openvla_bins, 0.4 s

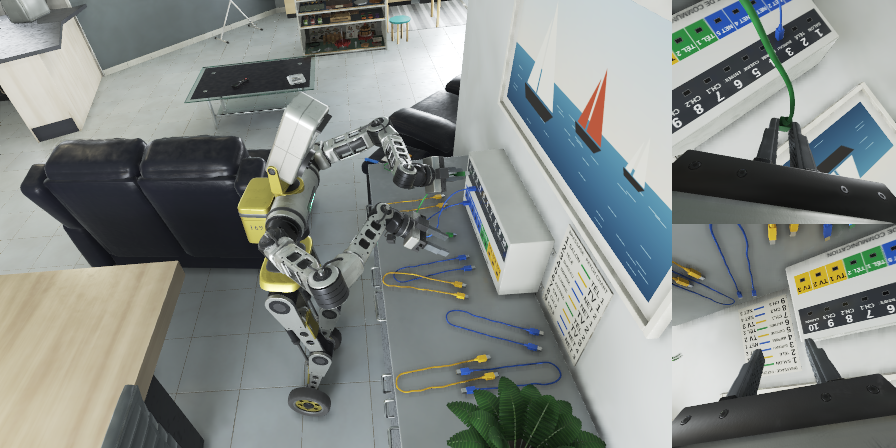R 315 59 1249, 90 39 17, 16 -67 72, 55. L 393 -160 1373, 89 -8 44, -9 -100 0, 15. Base. Camera 2114, -10 -74 -67

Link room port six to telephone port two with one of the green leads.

128 126 144 153 122 153 127 124 62 81 208 114 113 0 128 128 128
